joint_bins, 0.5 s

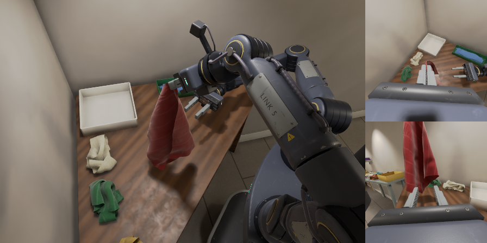R joints 59 78 67 106 7 34 -109, 478 -49 163, 17 98 0, 98 -17 0, 40. L joints 91 1 130 97 -44 60 25, 460 115 443, 70 -6 -71, -26 -95 -18, 2. Torso joints 460. Base. Camera 223 521 889, 28 -55 -78, -86 -50 4

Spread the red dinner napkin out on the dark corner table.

128 128 128 128 128 128 128 92 128 128 128 128 128 128 128 8 128 128 128 128
